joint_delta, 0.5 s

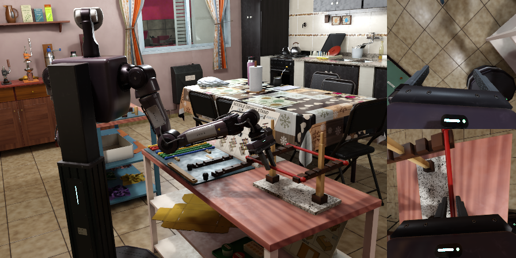R joints -3 19 83 92 6 -88 40, 91 -766 160, -4 -39 -92, -79 58 -21, 21. L joints -2 -2 39 104 -5 -92 -34, 386 462 66, 13 9 -99, 0 -100 -9, 110. Torso joints 743. Base. Camera -1305 -993 725, 89 35 -27, 35 -93 -5

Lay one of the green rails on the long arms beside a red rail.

R491480473584504444503500 L500500500499500500500500
